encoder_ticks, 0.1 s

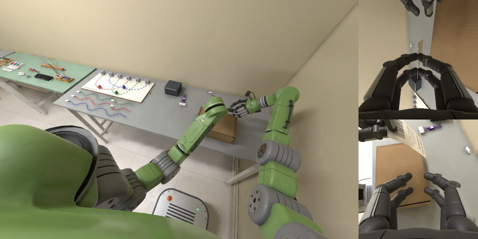R joints 11 34 38 30 86 -125 52, 674 -138 157, 11 66 -74, 99 -17 0, 23, tips 18 -20 147, 18 19 147, -18 20 147, -18 -19 147. L joints -30 2 44 81 7 -96 52, 640 -16 204, 78 -2 -63, -63 2 -78, 0, tips 19 4 145, 18 -7 146, -18 -6 146, -18 4 145. Torso joints 680. Base. Head 19 53. Camera 105 22 718, 57 19 -80, 32 -95 0
2169,2440,2485,2391,3030,631,2637,23,18,-20,147,18,19,147,-18,20,147,-18,-19,147,1706,2070,2552,2967,2125,952,2641,0,19,4,145,18,-7,146,-18,-6,146,-18,4,145,680,0,0,2048,2259,2654

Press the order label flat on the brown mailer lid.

2169,2440,2485,2391,3030,631,2637,24,18,-20,147,18,20,147,-18,21,146,-18,-20,147,1652,2083,2553,2945,2102,929,2696,0,19,-9,138,18,16,133,-18,18,132,-18,-14,135,680,0,0,2048,2259,2654
